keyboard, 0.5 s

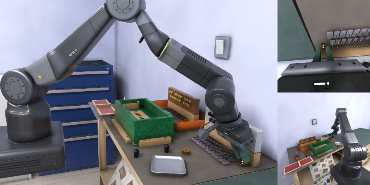R 321 356 677, 43 89 14, -32 0 95, 17. Base. Camera 387, 0 23 97, 100 -1 0

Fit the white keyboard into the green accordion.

> a5 r105 w10 k7 q15 j3 z29
